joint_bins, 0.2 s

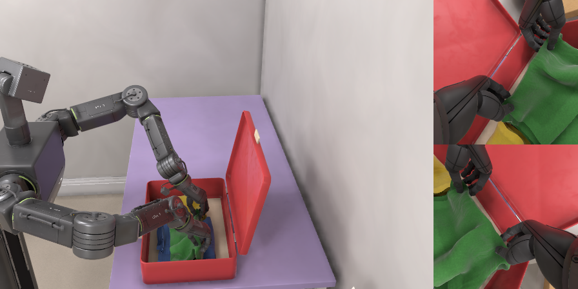R joints 100 36 -117 99 62 -45 59, 577 -109 97, -2 -3 -100, 94 34 -3, 1, tips 22 36 103, 26 51 106, 4 47 105, -11 42 102, -23 43 92. L joints 104 23 -123 97 61 -47 75, 572 46 97, -2 4 -100, -96 28 3, 3, tips 16 -35 103, 21 -51 107, 4 -51 106, -11 -43 103, -23 -44 92. Torso joints 653. Base. Camera 585 -1179 1097, 4 86 -51, 100 -4 0

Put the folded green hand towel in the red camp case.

123 126 128 121 126 133 126 0 128 128 128 128 128 128 128 128 128 128 128 128 128 128 128 123 126 128 121 124 131 128 1 128 128 128 128 128 128 128 128 128 128 128 128 128 128 128 128 128 128 128
